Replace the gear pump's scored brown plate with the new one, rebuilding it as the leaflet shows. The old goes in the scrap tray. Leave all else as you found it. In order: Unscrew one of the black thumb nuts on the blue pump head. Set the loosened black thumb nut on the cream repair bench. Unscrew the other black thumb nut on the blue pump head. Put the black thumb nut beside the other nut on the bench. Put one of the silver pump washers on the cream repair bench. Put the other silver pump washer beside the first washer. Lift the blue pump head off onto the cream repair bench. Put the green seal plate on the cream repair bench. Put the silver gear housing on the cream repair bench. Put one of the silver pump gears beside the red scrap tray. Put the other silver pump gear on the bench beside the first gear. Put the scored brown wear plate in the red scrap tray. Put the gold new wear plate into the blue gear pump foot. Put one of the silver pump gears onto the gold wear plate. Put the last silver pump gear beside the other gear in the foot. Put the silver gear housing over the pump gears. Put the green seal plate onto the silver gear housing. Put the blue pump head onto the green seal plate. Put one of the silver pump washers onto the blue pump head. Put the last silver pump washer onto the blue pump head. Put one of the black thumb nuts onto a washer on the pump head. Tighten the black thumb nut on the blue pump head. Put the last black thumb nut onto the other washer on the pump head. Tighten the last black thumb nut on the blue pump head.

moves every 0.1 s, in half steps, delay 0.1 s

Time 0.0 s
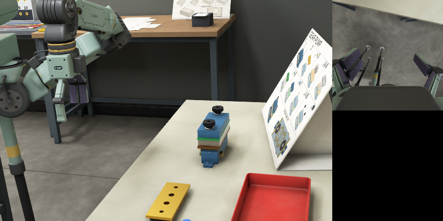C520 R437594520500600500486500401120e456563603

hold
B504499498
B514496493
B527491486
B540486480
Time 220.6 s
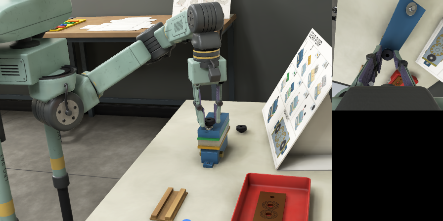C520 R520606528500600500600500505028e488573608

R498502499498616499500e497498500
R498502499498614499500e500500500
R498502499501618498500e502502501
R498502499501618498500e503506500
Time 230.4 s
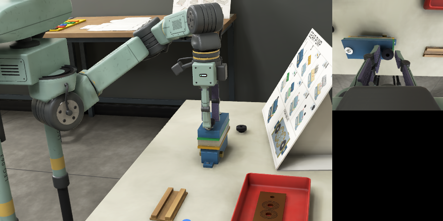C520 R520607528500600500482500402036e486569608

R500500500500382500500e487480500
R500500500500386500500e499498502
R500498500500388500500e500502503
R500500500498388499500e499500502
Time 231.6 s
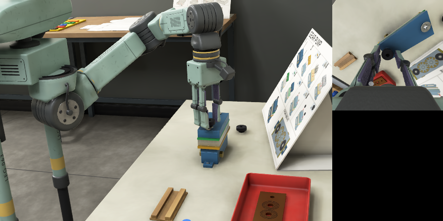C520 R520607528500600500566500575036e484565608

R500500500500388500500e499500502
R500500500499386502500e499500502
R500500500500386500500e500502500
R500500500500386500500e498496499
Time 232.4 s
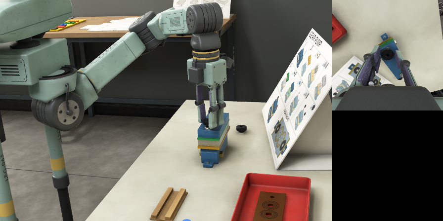C520 R520607528500600500420500560036e483565608

R500500500500388500500e496492499
R500500500500424500500
R500500500500466500500
hold
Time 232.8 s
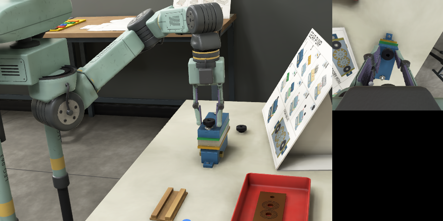C520 R520607528500600500400500509036e482563608

R500500500500500500487
hold
hold
hold
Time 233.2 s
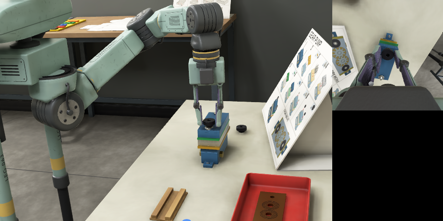C520 R520607528500600500400500509029e482563608

hold
R500500500500500500491
R500500500500504500500
R500500500500538500500
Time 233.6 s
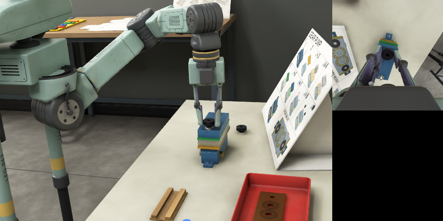C520 R520607528500600500400500510028e482563608

R500500500500580500500e524540501
R500500500500608500500
R500500500500614500500
R500500500500614500500e514526498
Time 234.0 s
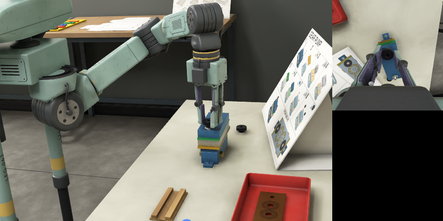C520 R520607528500600500429500571028e488571608

R500500500500614500500e508516499
R500500500500616500500e503504500
R500500500500614500500e503504500
R500500500500616500500e497496500
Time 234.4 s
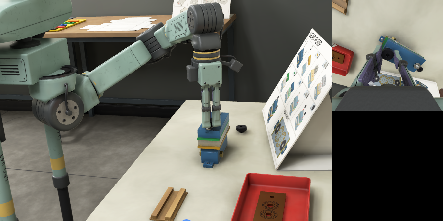C520 R520607528500600500493500600028e489573608

R500500500500616500500e502506501
R498500499500616500500e499500502
R498500499500616500500e499498502
R500500500500612500500e499498502
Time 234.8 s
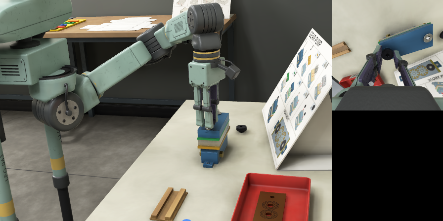C520 R520607528500600500576500565028e489573608

R499500502500612500500e496494502
R499500502500614500500e499502502
R499500502500616500500e499500502
R499500502500616500500e502504501
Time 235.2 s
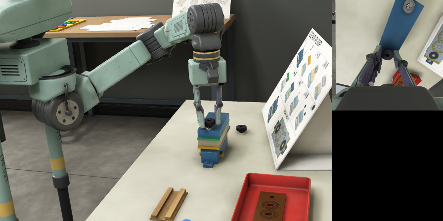C520 R520607528500600500599500489028e488573608

R499500502500616500500e496494502
R499500502500616500500e502506501
R499500502500614500500e499500502
R499500502498612499500e499500502
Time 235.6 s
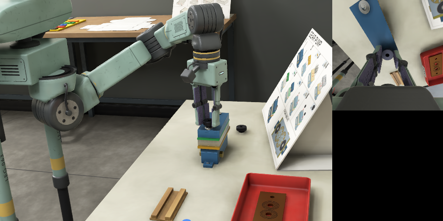C520 R520607528500600500566500425028e489573608

R499500502498612499500e499500502
R500500503498616499500e502506501
R502500501500616500500e502504501
R502500501500616500500e496496502
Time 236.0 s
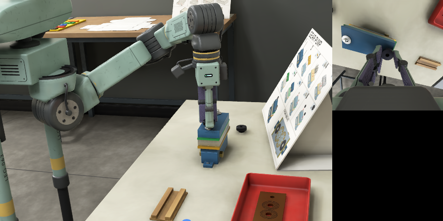C520 R520607528500600500490500400028e489573608

R502500501498612499500e499500502
R502500501498578499500
hold
R502500501500506500500
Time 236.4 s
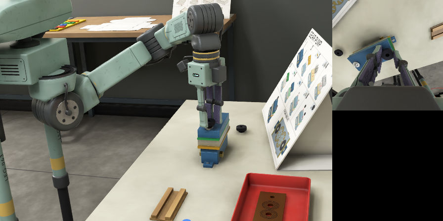C520 R520607528500600500432500427028e489574608

hold
R502500501500500500510
R502500501500498500508
hold
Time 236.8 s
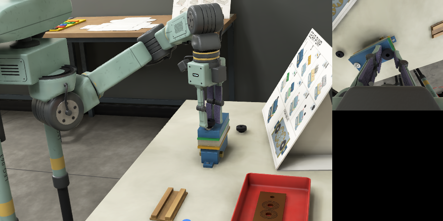C520 R520607528500600500431500428032e489574608

hold
R498498499500498500500
R498500499500464500500
R500500500500418500500
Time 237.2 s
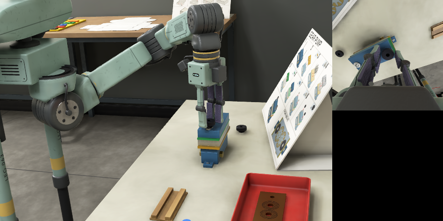C520 R520607528500600500438500421036e489573608

R502500501500390500500
R500500500500388500500e470450503
R500500500500386500500e480468500
R500498500500384500500e489484502
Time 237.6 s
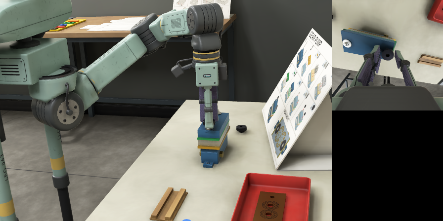C520 R520607528500600500513500401036e484565608

R500500500499384502500e499500502
R500500500500386500500e499500502
R500500500500388500500e499500502
R500500500500386500500e502502501
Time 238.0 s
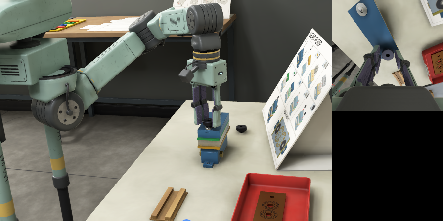C520 R520607528500600500582500443036e483564608

R500500500500386500500e499498502
R500500500500386500500e500502500
R500500500500384500500e504510501
R500500500499386502500e502504501
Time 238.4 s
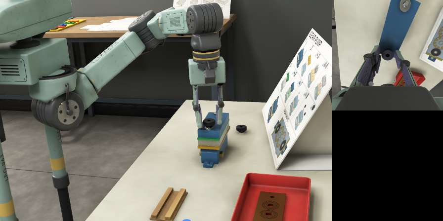C520 R520607528500600500599500512036e483564608

R500500500500386500500e502502501
R500500500500386500500e500500500
R500500500500384500500e500500500
R500500500500384500500e502502501
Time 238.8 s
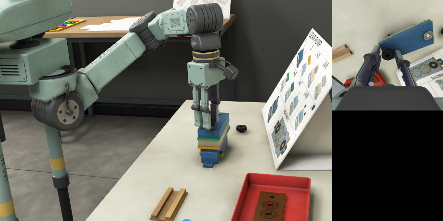C520 R520607528500600500558500581036e484565608

R500500500500386500500e498496499
R500500500500384500500e500502500
R500500500500388500500e500502500
R500500500499386502500e500500500
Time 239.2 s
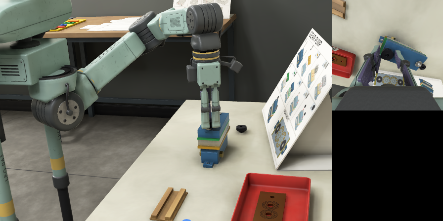C520 R520607528500600500479500598036e484565608

R500500500499386502500e503502500
R500500500500384500500e497494500
R500500500500386500500e498496499
R500500500500388500500e494488498
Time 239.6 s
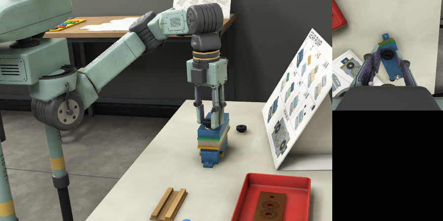C520 R520607528500600500415500552036e484565608

R500500500500422500500
R500500500500466500500
hold
R500500500500500500487
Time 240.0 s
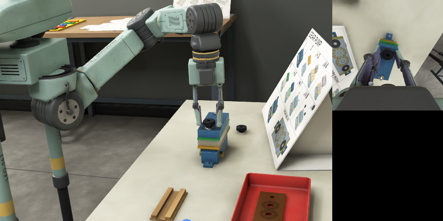C520 R520607528500600500400500509036e482562608

hold
hold
hold
hold
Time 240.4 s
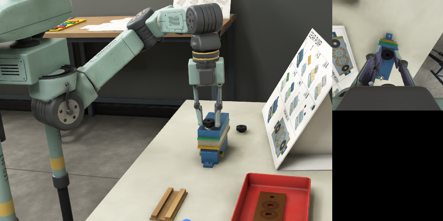C520 R520607528500600500400500509028e482562608

R500500500500500500491
R500500500500502500500
R500500500500538500500
R500500500500582500500
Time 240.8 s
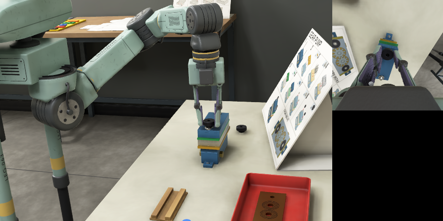C520 R520607528500600500402500519028e483563608

R500500500500608500500e530552500
R500500500500614500500
R500500500500612500500e521536496
R500500500500614500500e510516497
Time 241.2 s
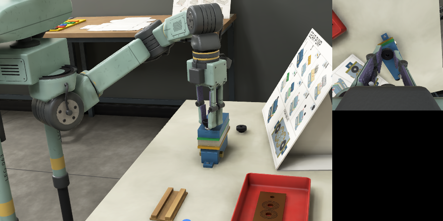C520 R520607528500600500444500583028e488573608

R500500500500616500500e498498499
R500500500500616500500e501500498
R500500500500614500500e500500500
R500500500500616500500e501500498
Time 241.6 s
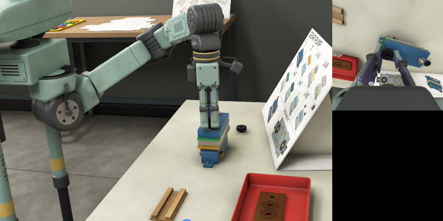C520 R520607528500600500514500599028e488573608

R498500499500614500500e497496500
R498500499500616500500e503506500
R500500500500616500500e500500500
R499500502500614500500e499498502
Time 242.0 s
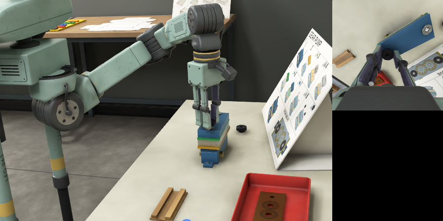C520 R520607528500600500588500548028e489573608

R499500502500614500500e499498502
R499500502500616500500e502504501
R499500502498616499500e500504500
R499500502498612499500e496496502
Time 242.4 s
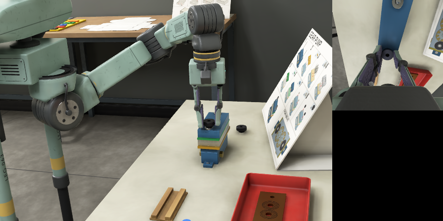C520 R520607528500600500595500468028e489574608

R499500502501614498500e499498502
R499500502501614498500e497494500
R499500502501616498500e502504501
R499500502500612500500e499500502
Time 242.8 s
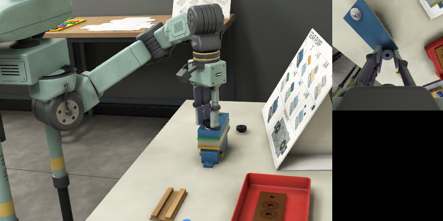C520 R520607528500600500549500413028e488573608

R500500503500612500500e499500502
R502500501500614500500e497496500
R502500501500614500500e502504501
R502500501500612500500e502504501
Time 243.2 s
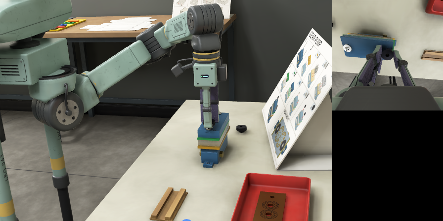C520 R520607528500600500470500405028e488573608

R502500501500578500500
R502500501498532499500
hold
R502500501500500500500
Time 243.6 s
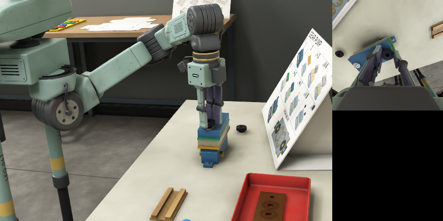C520 R520607528500600500431500427028e489574608

hold
R502500501500498500510
R502500501500498500508
hold
hold
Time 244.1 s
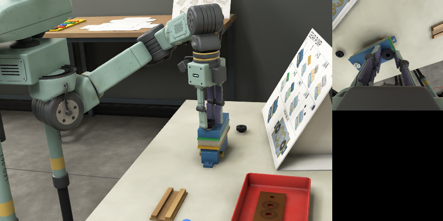C520 R520607528500600500431500427036e489574608

R498500499500496500500
R498500499500464500500
R500500500500424500500e480464503
R500498500500398500500
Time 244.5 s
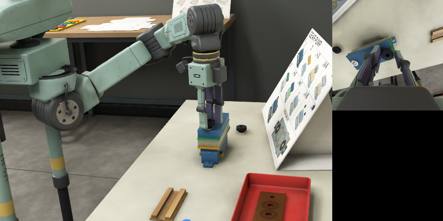C520 R520607528500600500453500412036e487571608

R500498500500392500500
R500500500500390500500e484474501
R502500501499390502500e490486500
R502500501499392502500e499502502
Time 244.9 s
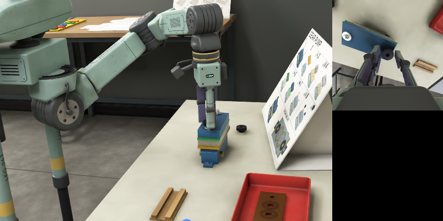C520 R520607528500600500519500402036e484565608

R500500500500392500500e502504501
R498500499500392500500e502502501
R500500500500394500500e502504501
R500500500500390500500e497496500
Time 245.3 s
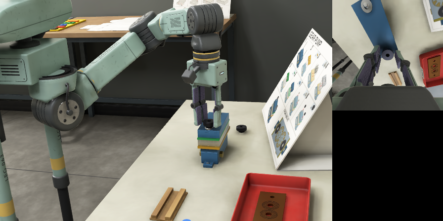C520 R520607528500600500588500452036e484565608

R500500500500390500500e500500500
R500500500500392500500e497494500
R500500500500392500500e502504501
R500500500500390500500e500502500
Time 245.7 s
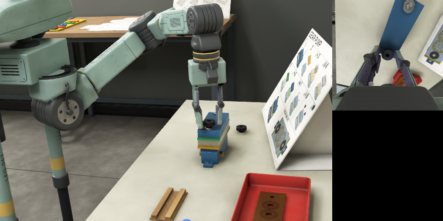C520 R520607528500600500596500529036e484565608

R500500500500392500500e500502500
R500500500500390500500e503504500
R500500500500390500500e500498500
R500500500499390502500e500498500
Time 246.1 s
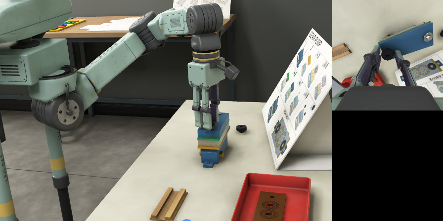C520 R520607528500600500556500583036e484565608

R500500500500392500500e496492499
R500500500500392500500e500502500
R500500500500390500500e502504501
R500500500499390502500e502502501
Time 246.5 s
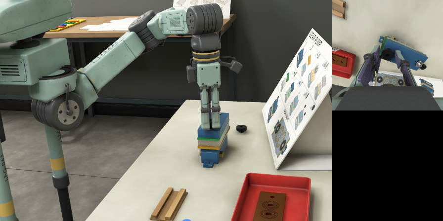C520 R520607528500600500481500598036e483564608

R500500500500396500500e504506501
R500500500500426500500e507512500
R500500500500470500500
R500500500500494500500
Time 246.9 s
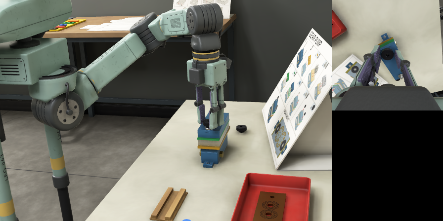C520 R520607528500600500427500569036e484566608

R500500500500500500484
hold
hold
hold
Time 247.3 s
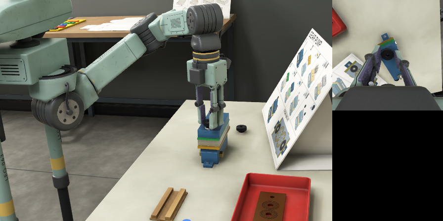C520 R520607528500600500427500568029e484566608

hold
hold
hold
hold
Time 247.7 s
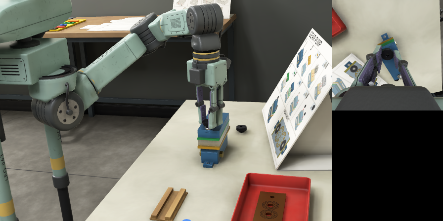C520 R520607528500600500427500569028e484566608

R500500500500502500500
R500500500500536500500
R500500500500580500500
R500500500500606500500
R500500500500612500500e515528496
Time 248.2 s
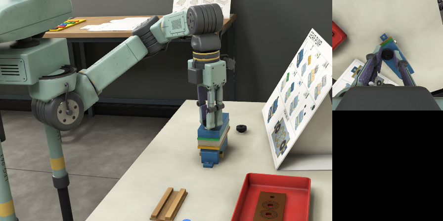C520 R520607528500600500457500590028e487571608

R500500500500616500500e510518497
R500500500500614500500e503504500
R500500500500612500500e503502500
R500500500500612500500e497494500
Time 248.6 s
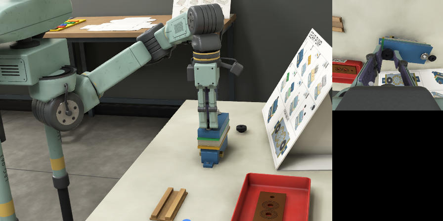C520 R520607528500600500536500593028e489573608

R500500500500614500500e500506503
R500500500500614500500e499500502
R499500502500614500500e499500502
R499500502498614499500e497496500
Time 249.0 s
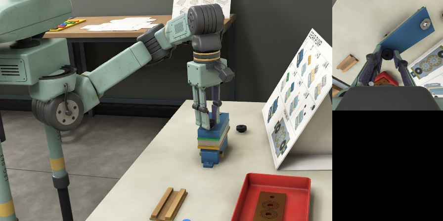C520 R520607528500600500589500546028e489574608

R499500502500612500500e500502500
R499500502501612498500e500500500
R499500502501614498500e497494500
R499500502500612500500e500500500
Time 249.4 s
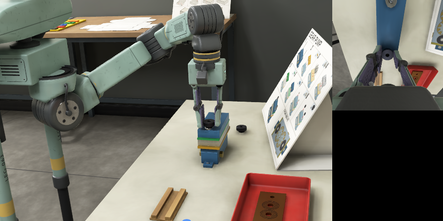C520 R520607528500600500590500457028e488573608

R499500502500598500500e502504501
R499500502500580500500e496494502
R499500502500570500500
R499500502498568499500e500502500
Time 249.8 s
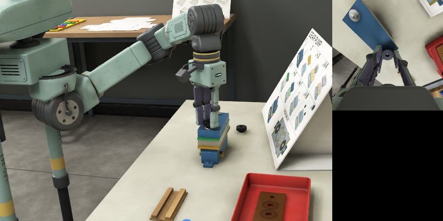C520 R520607528500600500544500410028e489573608

R500500503498568499500e496494502
R499500502500566500500
R499500502500548500500
hold
